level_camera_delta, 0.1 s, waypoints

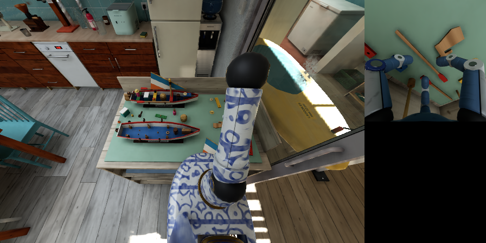R 324 669 427, -1 100 3, -31 -3 95, 51, tips 0 -36 140, 28 16 135, -28 16 135. Base. Head 0 57. Camera 1594, 0 84 55, 100 0 0

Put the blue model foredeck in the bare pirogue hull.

R572514466497529500502t500502496i502501501m498501501 B501499500
